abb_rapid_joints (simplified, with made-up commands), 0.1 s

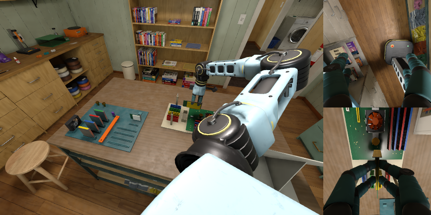R joints 51 114 -79 91 -74 66 45, 250 -642 163, 0 0 -100, -34 94 0, 1, tips 19 -8 130, 19 9 131, -19 9 131, -19 -8 130. L joints 99 104 -96 139 -90 93 -55, 300 357 231, 0 0 -100, 0 -100 0, 112, tips 19 66 131, 19 -66 131, -19 -66 131, -19 66 131. Torso joints 756. Base. Head -55 44. Camera 98 -68 660, 41 -59 -70, -82 -57 0
T_ROB_R: MoveAbsJ [51.4,114.0,-78.9,90.5,-73.8,65.6,44.9], v10, fine, tool0;
T_ROB_R: g_MoveTo 1.1;
T_ROB_R: Set_thumb [18.8,-8.2,130.0];
T_ROB_R: Set_index [18.6,9.1,130.6];
T_ROB_R: Set_middle [-18.6,9.0,130.5];
T_ROB_R: Set_ring [-18.6,-8.4,130.3];
T_ROB_L: MoveAbsJ [98.6,103.7,-96.1,138.7,-89.8,92.8,-54.9], v10, fine, tool0;
T_ROB_L: g_MoveTo 111.7;
T_ROB_L: Set_thumb [18.6,66.1,131.0];
T_ROB_L: Set_index [18.6,-66.1,131.0];
T_ROB_L: Set_middle [-18.6,-66.1,131.0];
T_ROB_L: Set_ring [-18.6,66.1,131.0];
Set_torso [755.6];
Set_base [0.0,0.0,0.0];
Set_head [-54.9,44.0];

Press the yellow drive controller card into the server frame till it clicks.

T_ROB_R: MoveAbsJ [54.6,114.9,-88.5,80.1,-68.5,62.8,30.7], v500, fine, tool0;
T_ROB_R: g_MoveTo 0.0;
T_ROB_R: Set_thumb [18.8,14.1,116.5];
T_ROB_R: Set_index [18.6,-26.0,105.3];
T_ROB_R: Set_middle [-18.6,-25.3,106.0];
T_ROB_R: Set_ring [-18.6,24.8,105.9];
T_ROB_L: MoveAbsJ [98.6,103.7,-96.1,138.8,-89.8,92.9,-54.8], v10, fine, tool0;
Set_base [0.2,0.1,0.0];
